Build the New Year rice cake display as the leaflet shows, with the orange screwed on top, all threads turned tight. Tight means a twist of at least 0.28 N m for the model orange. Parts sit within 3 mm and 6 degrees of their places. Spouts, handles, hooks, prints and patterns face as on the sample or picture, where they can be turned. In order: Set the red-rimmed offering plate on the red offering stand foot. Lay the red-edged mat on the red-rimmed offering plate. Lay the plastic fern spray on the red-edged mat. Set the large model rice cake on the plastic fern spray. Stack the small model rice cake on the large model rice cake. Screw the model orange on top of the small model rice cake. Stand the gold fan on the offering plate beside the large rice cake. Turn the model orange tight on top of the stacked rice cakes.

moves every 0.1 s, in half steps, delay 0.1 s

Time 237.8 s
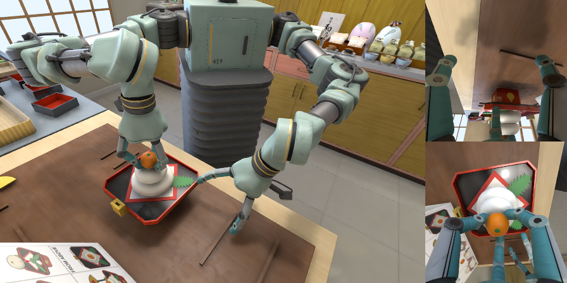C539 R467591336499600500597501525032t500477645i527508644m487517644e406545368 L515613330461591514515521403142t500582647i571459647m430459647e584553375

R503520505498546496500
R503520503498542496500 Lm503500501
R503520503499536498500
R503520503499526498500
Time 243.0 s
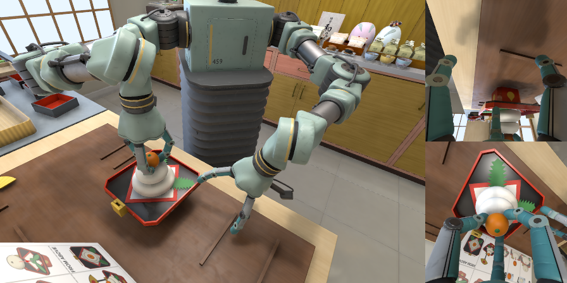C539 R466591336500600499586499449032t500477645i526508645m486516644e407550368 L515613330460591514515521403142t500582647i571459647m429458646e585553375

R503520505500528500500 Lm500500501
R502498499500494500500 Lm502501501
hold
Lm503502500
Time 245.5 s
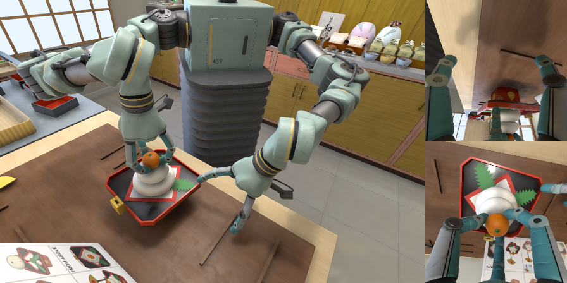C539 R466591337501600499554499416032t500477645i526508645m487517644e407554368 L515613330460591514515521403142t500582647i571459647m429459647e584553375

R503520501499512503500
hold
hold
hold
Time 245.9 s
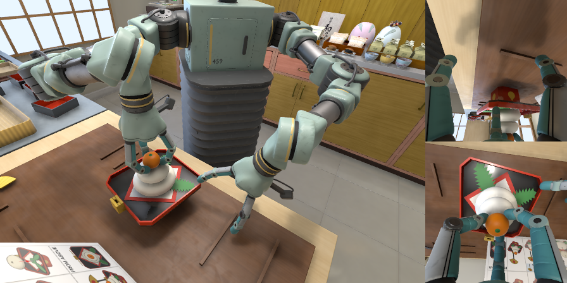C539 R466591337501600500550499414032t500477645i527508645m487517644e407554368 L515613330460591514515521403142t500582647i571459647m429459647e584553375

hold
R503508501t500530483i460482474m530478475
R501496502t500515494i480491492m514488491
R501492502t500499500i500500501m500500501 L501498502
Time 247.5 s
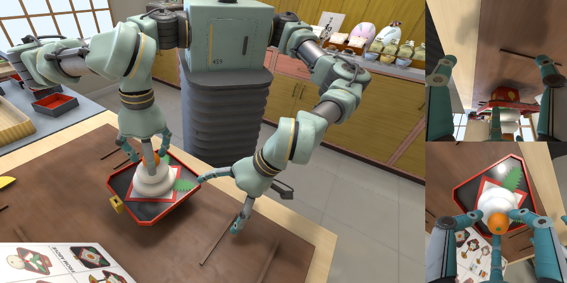C539 R466589337500600499600500493053t500465646i530517647m471518646e406546368 L515613330460591514515521403142t500582647i571459647m429458647e585553375

R502498504500396500500
R501498502500430500500
hold
hold
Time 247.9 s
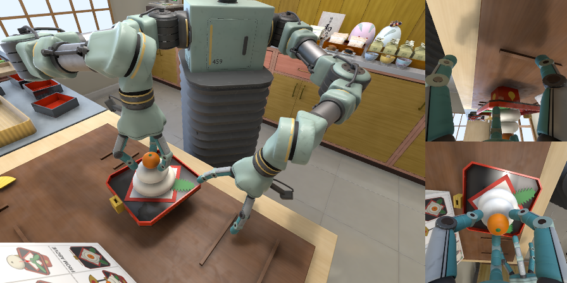C539 R466589337500600500585500552053t500465646i530517647m470517646e405542368 L515613330460591514515521403142t500582647i571459647m429459647e585553375

hold
hold
hold
Lm504501501
Rt500504500i496498500m504498500
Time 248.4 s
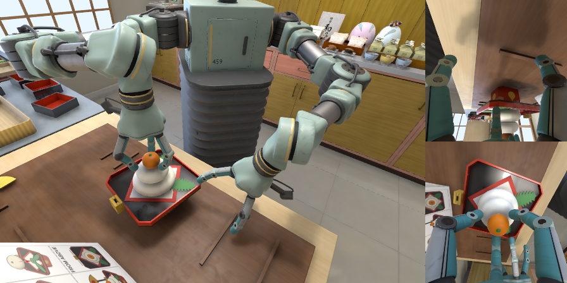C539 R466589337500600499582500557053t500465646i530517647m470517646e405542368 L515613330460591514515521403142t500582647i571459647m429459647e585553375

hold
Rt500504500i496498500m504498500
Rt500504500i496498500m504498500
Rt500504500i496498500m504498500
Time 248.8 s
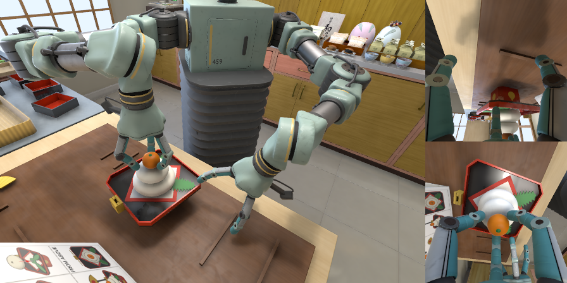C539 R466589337500600499582500557044t500470646i526515646m474515646e405542368 L515613330460591514515521403142t500582647i571459647m429459646e585553375

Rt500504500i496498500m504497500
Rt500504500i500501500m499500500
Rt500504501i500501500 Lm503501502
Rt500504501
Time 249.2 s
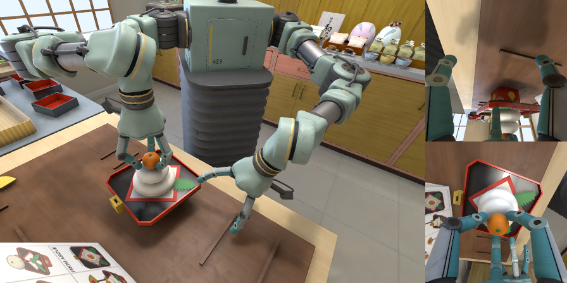C539 R466589337500600499582500557039t500475646i525514647m475514647e405542368 L515613330460591514515521403142t500582647i571459647m429459646e585553375

Rt500504500 Lm503502502
Rt500506500
Rt500504499i495497499m504498499
Rt500515493i479488490m520489491
Rt500526485i467480479m533481480
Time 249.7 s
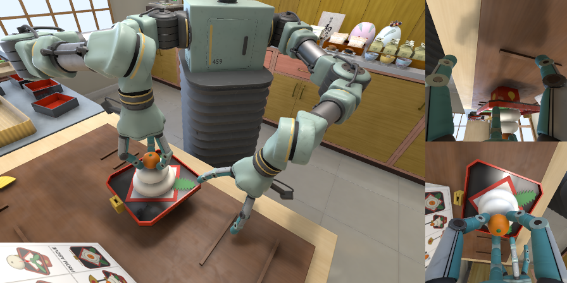C539 R466589336500600499582500557036t500479647i524514647m475514647e405542368 L515613330460591514515521403142t500582647i571459647m429459647e585553375

R503496503t500532479i461477470m539478471
R503496503
R503498503m538478472
R503502503i461478471
R503508503500502500500i460477469m539478471
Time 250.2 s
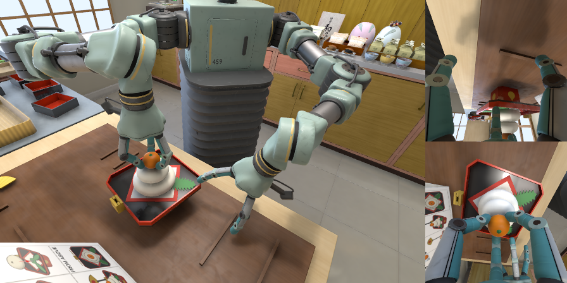C539 R466590336500600500582500557032t500481646i523513646m477514646e405542368 L515613330460591514515522403142t500582647i571459647m429459647e585553375

R503514503500510500500
R502518504500522500500 Lm503502501
R502518504500532500500 L501500502
R502516504500540500500
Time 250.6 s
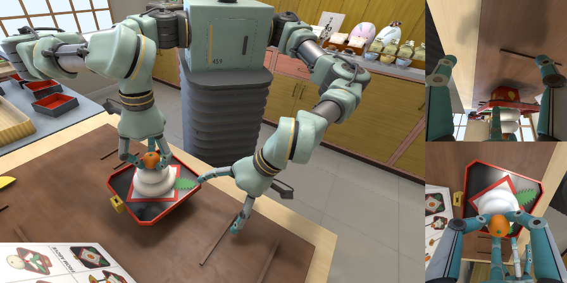C539 R467590336500600499585500553032t500481645i523512645m477514645e405542368 L515613330460591514515521403142t500582647i571459647m430459647e585553375

R501516502501544502500t500531479m539477471
R501516502501546502500 Lm502501501
R501516502501546502500
R501516502500546500500
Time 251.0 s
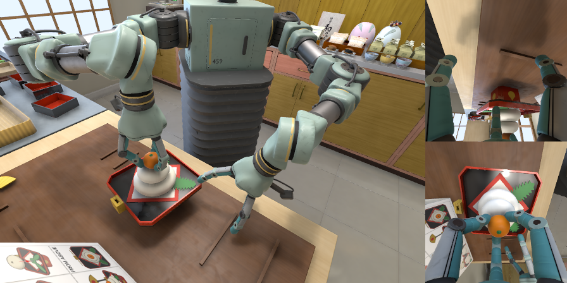C539 R467590337500600499594500533032t500481645i523512645m478514645e405544368 L515613330460591514515521403142t500582647i571459647m430460647e585553375

R501516502500546500500
R501516502500546500500
R501516502502546499500 Lm502501501
R501516502503544501500
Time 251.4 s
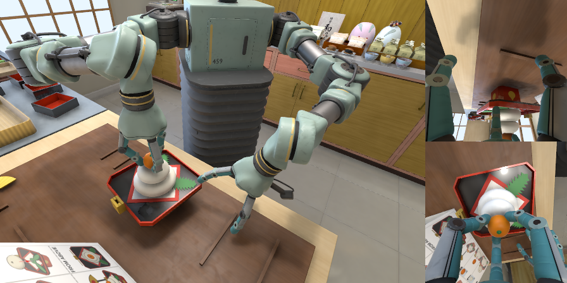C539 R467590337500600499600500508032t500481645i523512645m478514645e405546368 L515613330460591514515521403142t500582647i571459647m430459647e585553375

R500516500501540502500 Lm501501500
R500516500501534502500
hold
Lm501500501
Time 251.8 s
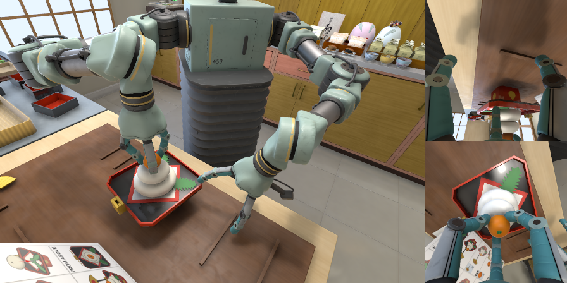C539 R467590337500600499599499486032t500481645i524512645m478514645e405547368 L515613330460591514515521403142t500582647i571459647m430460647e584553375

hold
hold
R501510502 L499490498498500496500
R501506502 L497482493497502493500
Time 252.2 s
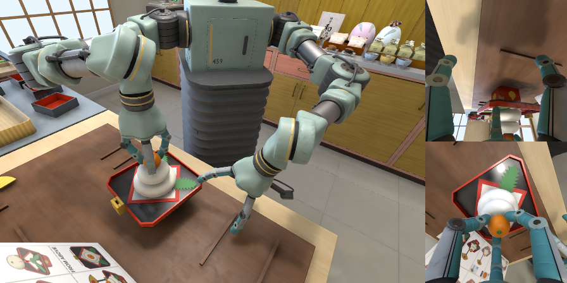C539 R467590337501600499598499481032t500481645i524512645m478514645e406547368 L515613330460591514515521403142t500582647i571459647m429459647e584553375

R501502502 L496478491496502491500
R502500504 L496482491496502491500
R501500502501492502500 L500488496m499500499
R501500502499480503500
